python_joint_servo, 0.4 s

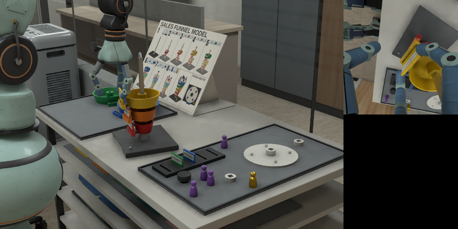R joints -11 5 135 1 37 26, 288 66 957, -7 2 -100, 96 -27 -7, 59, tips 0 -43 146, 30 18 148, -31 17 148. Torso joints 275. Base. Camera -327 -1188 1389, 51 79 -34, 83 -55 -3
arm.servo_j([-0.190, 0.081, 2.352, 0.010, 0.640, 0.453])
arm.gripper.move(0.059)
arm.move_thumb(0.000, -0.043, 0.146)
arm.move_index(0.030, 0.018, 0.148)
arm.move_middle(-0.031, 0.017, 0.148)
torso.move(0.275)
base.move(0.000, 0.000, 0.000)

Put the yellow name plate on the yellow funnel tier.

arm.servo_j([-0.183, 0.104, 2.365, 0.009, 0.601, 0.427])
arm.gripper.move(0.044)
arm.move_index(0.012, 0.016, 0.144)
arm.move_middle(-0.014, 0.016, 0.143)
